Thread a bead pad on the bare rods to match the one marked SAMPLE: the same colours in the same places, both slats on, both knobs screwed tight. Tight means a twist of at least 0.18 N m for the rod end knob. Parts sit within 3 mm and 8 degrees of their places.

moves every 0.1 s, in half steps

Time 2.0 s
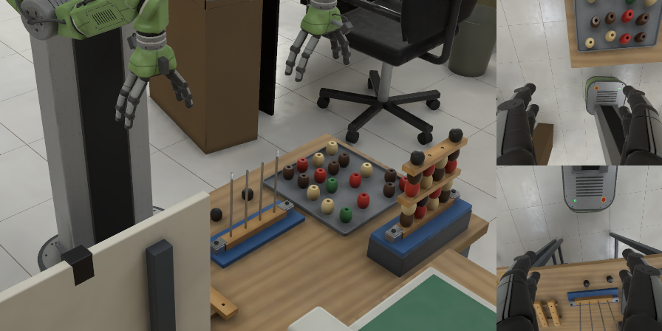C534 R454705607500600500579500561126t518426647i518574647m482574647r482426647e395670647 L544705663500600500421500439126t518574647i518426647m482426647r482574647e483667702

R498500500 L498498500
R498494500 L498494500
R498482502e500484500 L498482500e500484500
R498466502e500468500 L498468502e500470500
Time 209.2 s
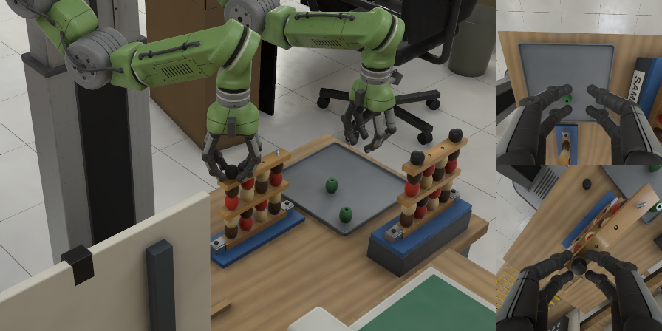C534 R497704552500600500600500508018t519483647i518517647m482517647r482483646e431664586 L567719604500600500568500427021t519519647i518481646m482481647r482519646e504666648

R496498501498380500500
R496498501498380500500
R498500500500380500500
R498500500500380500500
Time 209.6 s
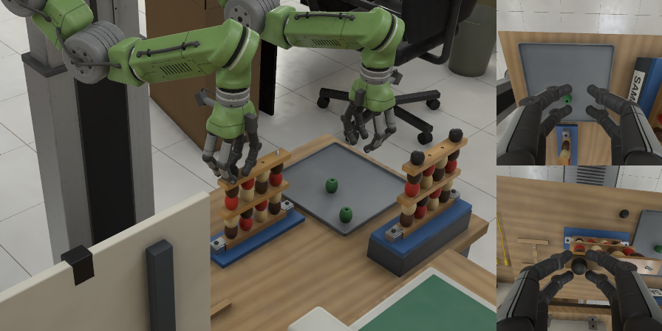C534 R496704552500600500556500583018t519483647i518517647m482517647r482483646e430662587 L567719604500600500568500427021t519519647i518481646m482481647r482519646e504666648

R498498500500380500500
R498498502498380500500
R498498500498380500500
R496500501500382500500
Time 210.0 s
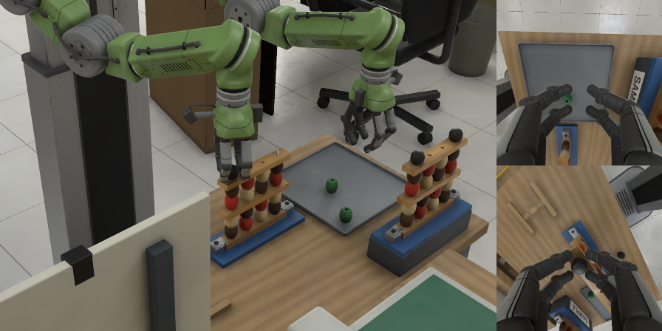C534 R496704552500600500471500596018t519483647i518517647m482517647r482483646e430658587 L567719604500600500568500427021t519519647i518481646m482481647r482519646e504666648

R496498501500380500500
R498498502500380500500
R498498500500380500500
R498500500500380500500
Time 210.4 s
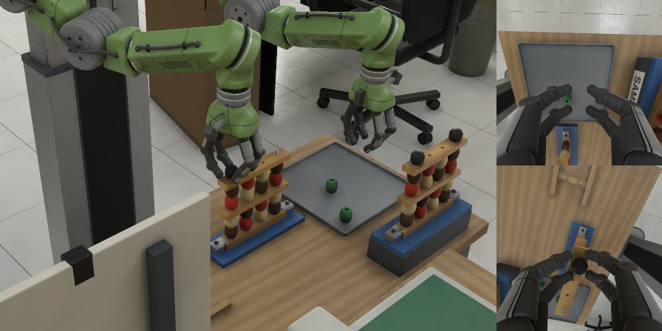C534 R496704552500600500407500538018t519483647i518517647m482517647r482483646e429655587 L567719604500600500568500427021t519519647i518481646m482481647r482519646e504666648

R498498500500380498500
R498498500500380498500
R496500501498380500500
R496500503498380500500
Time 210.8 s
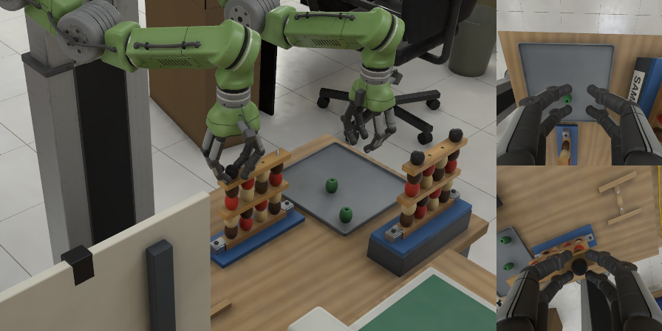C534 R496704552500600500413500451018t519483647i518517647m482517647r482483646e429651587 L567719604500600500568500427021t519519647i518481646m482481647r482519646e504666648

R496498503500380500500
R498498500500380500500
R498500500500380500500
R498498500500406500500
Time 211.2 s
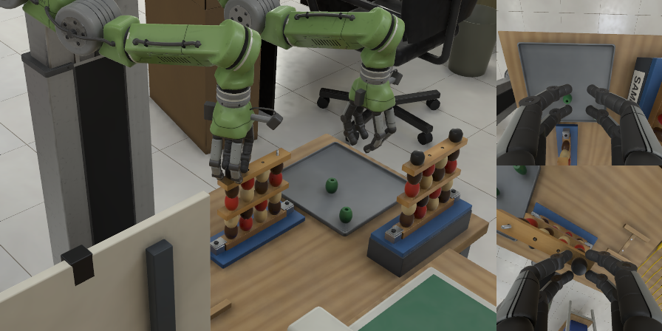C534 R496704552500600500483500401018t519483647i518517647m482517647r482483646e428648588 L567719604500600500568500427021t519519647i518481646m482481647r482519646e504666648

R498498500500454500500
hold
hold
hold
Rt500505500i500494500m500494500r500505500
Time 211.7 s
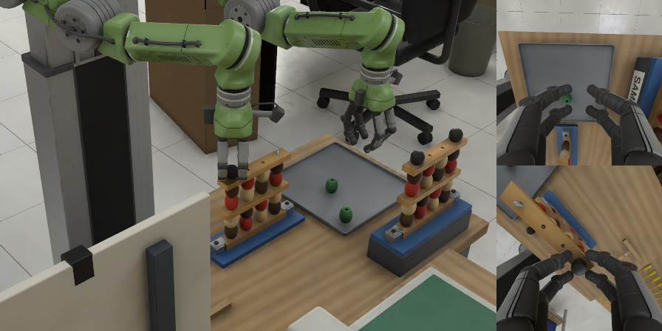C534 R496704552500600500503500400018t519483647i518517647m482517647r482483646e428647588 L567719604500600500568500427021t519519647i518481646m482481647r482519646e504666648

hold
R496498501t500505500i500494500m500494500r500505500
Rt500505500i500494500m500494500r500505500
R498498500t500505500i500494500m500494500r500505500
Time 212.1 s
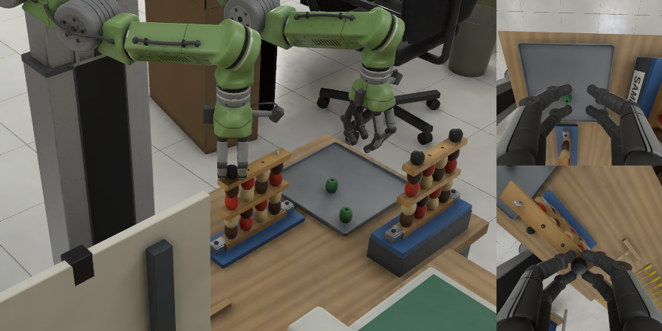C534 R496704552500600500503500400005t519489647i518510647m482510647r482489647e428647588 L567719604500600500568500427021t519519647i518481646m482481647r482519646e504666648

Rt500505500i500494500m500494500r500505500
R498498500500504500500t500505500r500505500
R498498500500506500500t500503499i500494497m500494497r500505498
R498500500500526498500t500511494i500482490m500482490r500517491
